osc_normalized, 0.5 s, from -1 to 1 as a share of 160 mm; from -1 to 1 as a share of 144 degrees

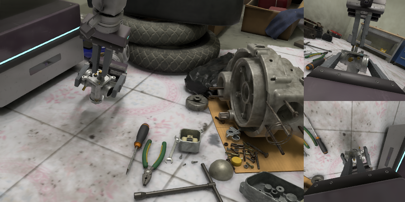R 476 -56 174, -28 14 -95, -93 -27 23, 16. L 462 -60 117, 35 -93 5, -92 -34 21, 94. Camera 986 -717 598, -40 75 -53, 87 49 3

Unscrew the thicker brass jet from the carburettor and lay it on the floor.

[0.000, 0.000, 0.000, -0.115, 0.061, -0.394, 0.71, 0.000, 0.000, 0.000, 0.000, 0.000, 0.000, -0.53]
